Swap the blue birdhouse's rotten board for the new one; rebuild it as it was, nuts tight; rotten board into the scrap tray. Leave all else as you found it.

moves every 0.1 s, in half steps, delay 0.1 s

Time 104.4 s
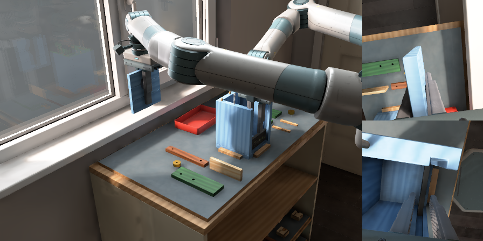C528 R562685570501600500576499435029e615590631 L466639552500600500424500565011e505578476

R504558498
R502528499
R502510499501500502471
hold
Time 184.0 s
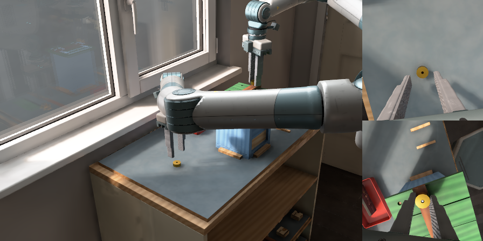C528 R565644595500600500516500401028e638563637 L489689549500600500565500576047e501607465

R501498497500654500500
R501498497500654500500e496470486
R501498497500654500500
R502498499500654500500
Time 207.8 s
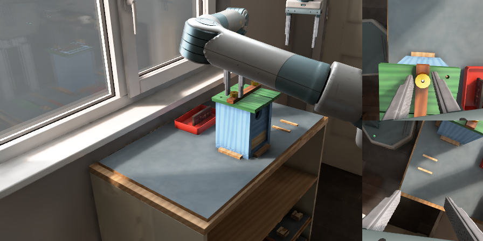C528 R615619628500600500412500547090e698561640 L542643568500600500404500529038e512569489

L501498497501348502500
L501498497501346502500
L501498497501346502500
L501498497500346500500
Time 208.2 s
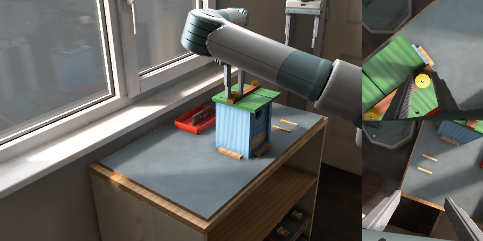C528 R615619628500600500412500547090e698561640 L542644568500600500415500447038e514563489

L501498497500346500500e518462505
L501498497500346500500
L500498496500344500500
L500498496500342500500
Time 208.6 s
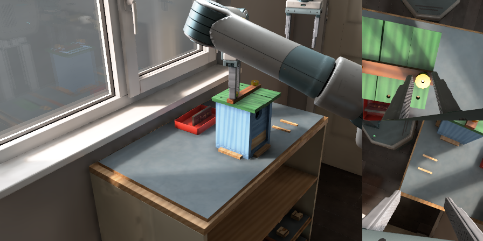C528 R615619628500600500412500547090e698561640 L542644568500600500484500401038e517557489

L500498496500340500500
L501498497501350502500
L501496497501394502500
L501496497500442500500
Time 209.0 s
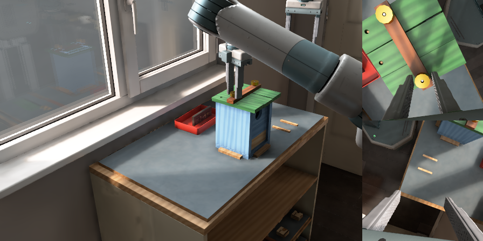C528 R615619628500600500412500547090e698561640 L542644568500600500564500424038e521550490

hold
hold
hold
L501498497500508500480
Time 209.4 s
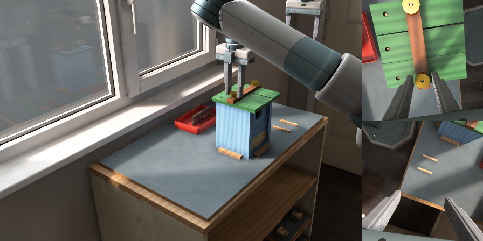C528 R614619628500600500412500547090e698561640 L542643568500600500576500435038e521550490

L501498497500550500500
L501498497500598500500
L501498497500636500500e479540499
L501498497502652499500
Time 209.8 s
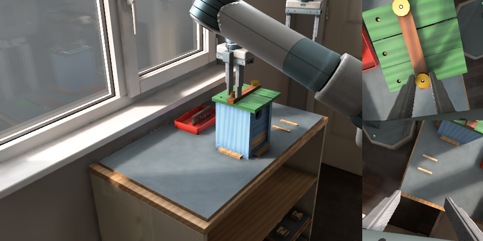C528 R614619628500600500412500547090e698561640 L542643568500600499553499415028e519553490

L501498497502656499500
L501498497502656499500
L501498497500654500500
L501498497500654500500
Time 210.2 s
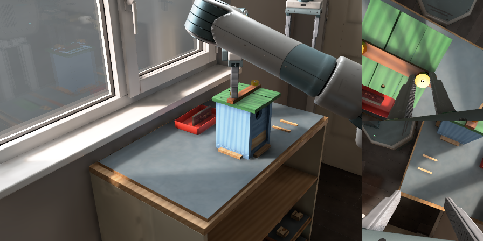C528 R615619628500600500412500547090e698561640 L542643568500600500470500405028e515560489

L501498497500654500500e486540502
L501498497500654500500
L501498497499654498500
L501498497499654498500
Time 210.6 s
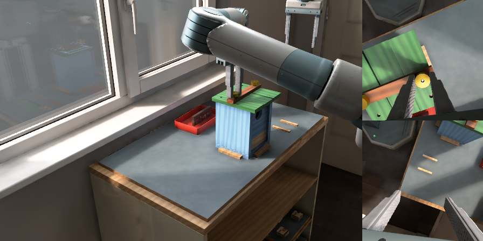C528 R615619628500600500412500547090e698561640 L542644568500600500408500461028e513566489

L501498497499654498500e493530503
L501498497500652500500
L501498497500652500500
L501498497500654500500
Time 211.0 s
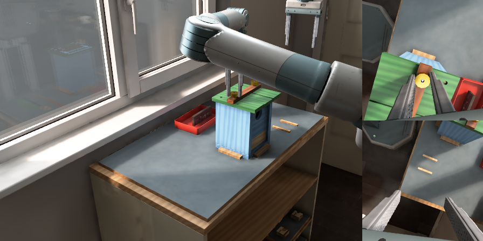C528 R615619628500600500412500547090e698561640 L542644568500600500410500543028e512571489

L501498497500654500500
L501498497499654498500
L501498497499654498500e495526504
L501498497499654498500
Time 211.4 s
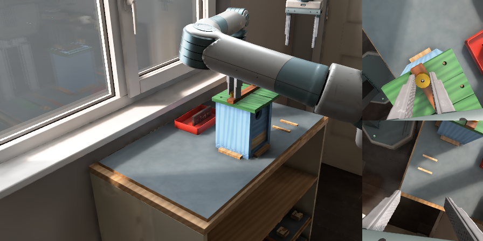C528 R614619628500600500412500547090e698561640 L542644568500600500474500596028e511576489

L501498497500654500500
L501498497500652500500
L501498497500652500500
L501498497500654500500
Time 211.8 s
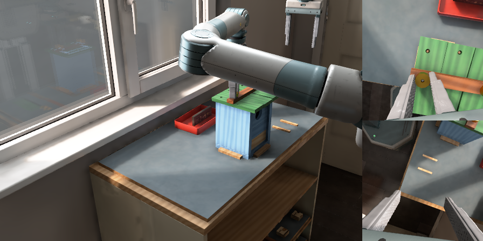C528 R614619628500600500412500547090e698561640 L542644568500600500555500583028e510579489

L501498497500638500500e501514506
L501498497500560500500
L501498497500468500510
L501498497500396500500
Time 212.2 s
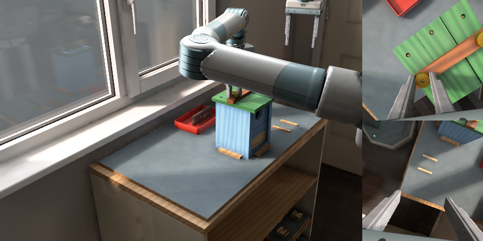C528 R615619628500600500412500547090e698561640 L542644568500600500593500536028e510581490

L501498497500362500500
L501500497500350500500
L500498496500348500500e504478500
L500498496500346500500
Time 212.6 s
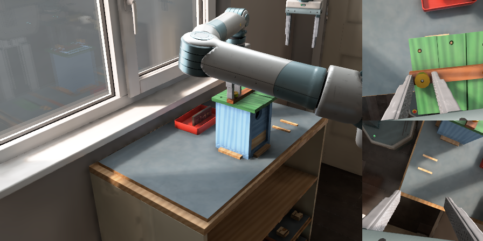C528 R615619628500600500412500547090e698561640 L542644568500600500544500590038e510578490

L501498497500346500500
L503498496500346500500
L501498497500346500500
L501498497500346500500e506474499
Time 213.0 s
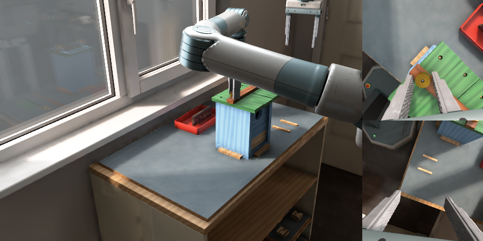C528 R615619628500600500412500547090e698561640 L542644568500600500461500592038e511574489

L500498496500348500500
L501498497502348499500
L501498497501348502500
L501498497501346502500
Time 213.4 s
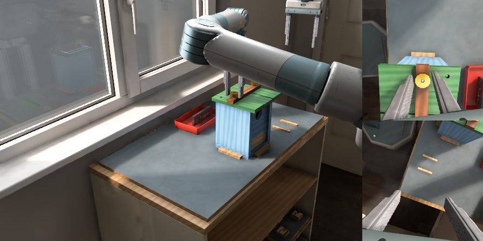C528 R615619628500600500412500547090e698561640 L542644568500600500405500532038e512569489

L501498497500346500500e512466503
L501498497500346500500
L500498496500346500500
L500498496501346502500
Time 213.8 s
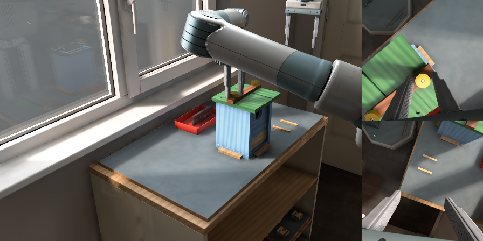C528 R615619628500600500412500547090e698561640 L542644568500600500414500449038e514564489

L501498497501346502500
L501498497501346502500
L501498497500344500500
L501496497500342500500e522458505
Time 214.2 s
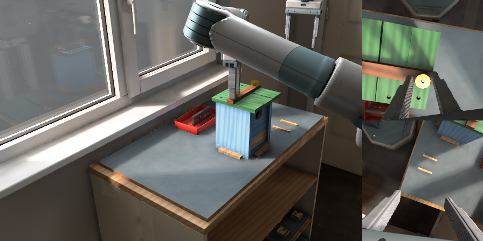C528 R615619628500600500412500547090e698561640 L542644568500600500482500402038e516558489

L501498497500342500500
L501498497500348500500
L500498496500390500500
L498498496500436500500
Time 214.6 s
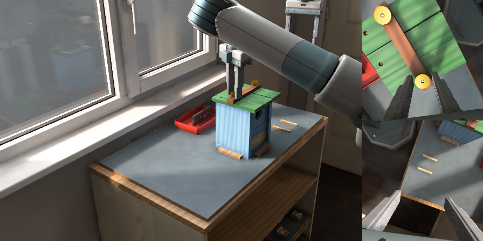C528 R615619628500600500412500547090e698561640 L542644568500600500563500422038e520551490

hold
hold
hold
hold
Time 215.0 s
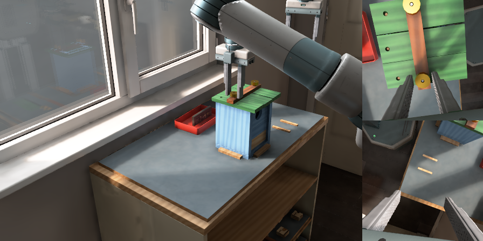C528 R614619628500600500412500547090e698561640 L542644568500600500576500435038e521550490

L503496496500550500480
L503498496500600500500
L500498496500640500500
L501500497502654499500
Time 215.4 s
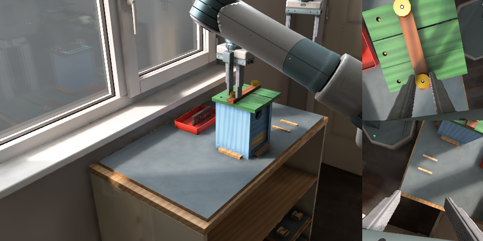C528 R615619628500600500412500547090e698561640 L542644568500600499553499415029e519554490

L501500497502658499500e479542499
L499500498502656499500
L499500498500654500500
L499500498500654500500
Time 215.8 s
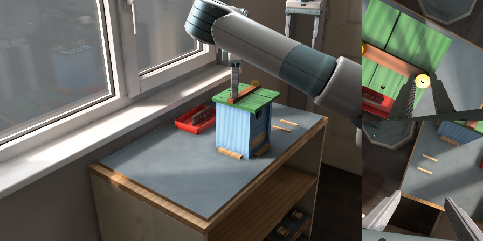C528 R615619628500600500412500547090e698561640 L542644568500600500470500405029e516560489

L499500498502654499500
L499500498502654499500
L502498499500654500500
L502500499500654500500
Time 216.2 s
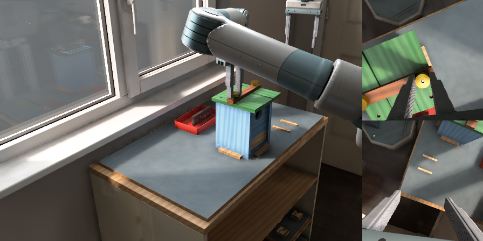C528 R615619628500600500412500547090e698561640 L542644568500600500408499461029e513567489

L502500499499654498500e493530503
L502500499499652498500
L502500499499652498500
L502500499499654498500
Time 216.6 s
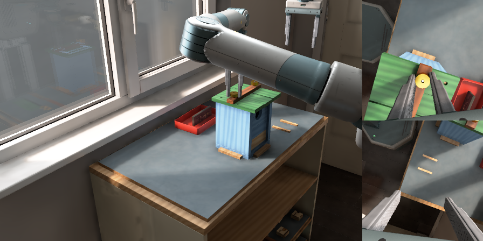C528 R614619628500600500412500547090e698561640 L542644568499600500410499543029e512571489

L502498499501654497500
L504500498499654498500
L504500498499654498500
L504500498499654498500e497522504
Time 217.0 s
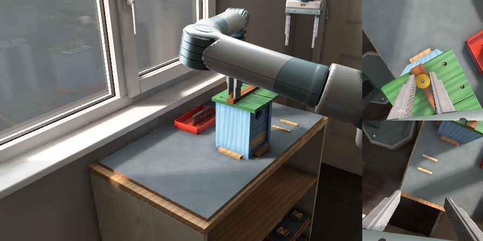C528 R614619628500600500412500547090e698561640 L542644568499600500473500596028e511576489

L504500498499654498500
L504500498499654498500
L503498496500654500500
L503498496500654500500
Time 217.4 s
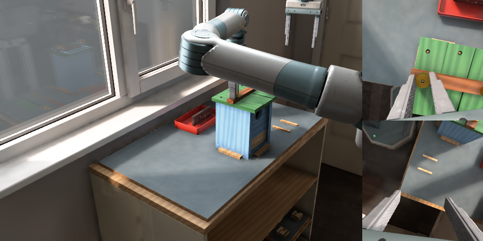C528 R615619628500600500412500547090e698562640 L542644568500600500555500583028e510579489

L503498496500638500500
L503498496500558500500
L503498496500466500510e502496504
L503498496500394500500
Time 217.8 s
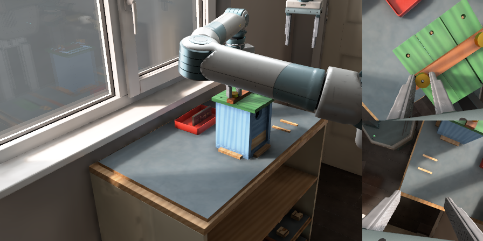C528 R615619628500600500412500547090e698561640 L542644568500600500593500537028e510581490

L501498497500362500500
L501500497500350500500e504478498
L501500497500348500500
L501498497500346500500
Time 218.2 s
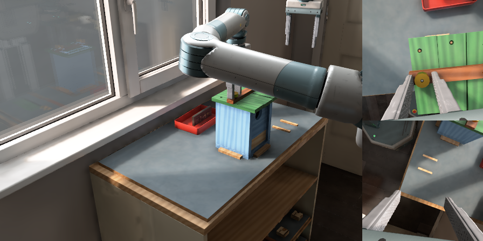C528 R615619628500600500412500547090e698561640 L542644568500600500544500590038e510578490

L501498497500348500500
L500498496500346500500
L500498496500346500500
L501496497502346499500e506474499
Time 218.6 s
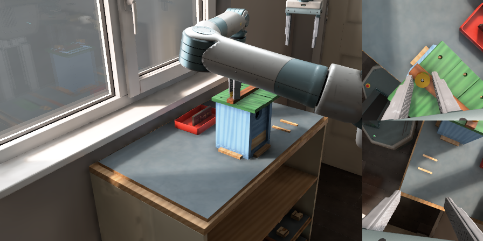C528 R615619628500600500412500547090e698561640 L542644568500600499461501592038e511575489

L501498497501348502500
L501498497501348502500
L501498497500348500500
L501498497502346499500
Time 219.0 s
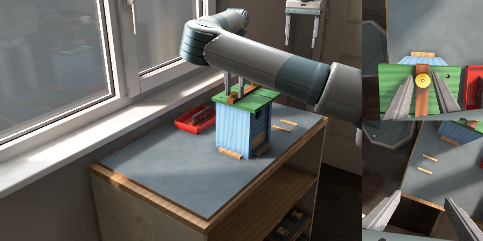C528 R615619628500600500412500547090e698561640 L542644568500600499405500532038e512570489

L500498496500346500500e509470500
L500498496500346500500
L501498497500346500500
L501498497501346502500
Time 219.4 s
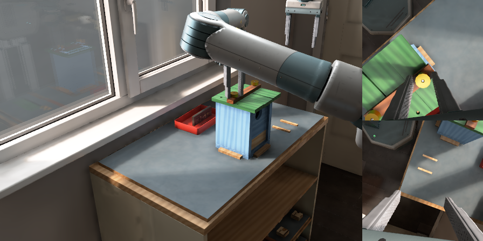C528 R614619628500600500412500547090e698561640 L542644568500600500414500449038e514565489

L501498497501348502500e516466506
L501498497500346500500
L501498497500344500500
L498498496500342500500e523458507
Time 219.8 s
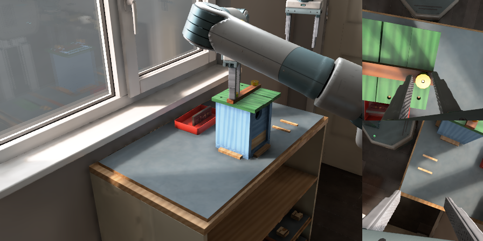C528 R615619628500600500412500547090e698561640 L542644568500600500482500402038e516559489

L498498496500340500500
L501496497500348500500
L501496497500388500500
hold
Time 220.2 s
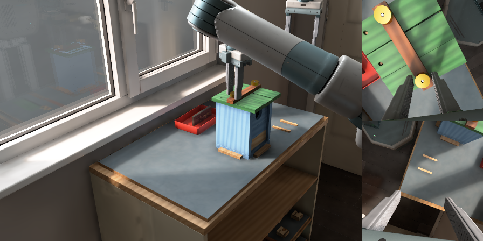C528 R615619628500600500412500547090e698561640 L542644568500600500563500422038e520552490

hold
hold
hold
hold
